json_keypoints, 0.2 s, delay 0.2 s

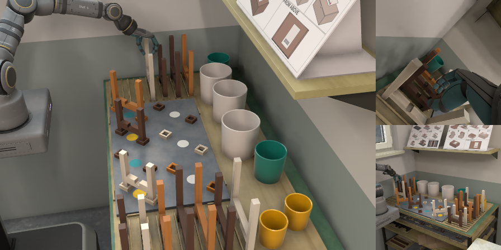R 555 322 185, 10 -1 -100, 100 -1 10, 24, tips 13 21 105, 20 58 105, 5 58 105. Base. Camera 410 -1181 929, 16 79 -59, 98 -20 -1
{"arm": {"points": [542.9, 322.6, 304.9, 532.8, 322.1, 183.3, 576.5, 321.6, 187.6], "thumb": [12.8, 21.1, 104.8], "index": [19.7, 57.8, 105.3], "middle": [5.4, 57.5, 105.4]}, "base": [0.0, 0.0, 0.000]}

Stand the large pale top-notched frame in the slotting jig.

{"arm": {"points": [543.2, 322.1, 208.0, 533.3, 322.7, 86.4, 577.0, 321.8, 90.8], "thumb": [12.0, 20.8, 104.8], "index": [19.8, 58.0, 105.3], "middle": [5.4, 57.6, 105.3]}, "base": [0.0, -0.1, 0.000]}
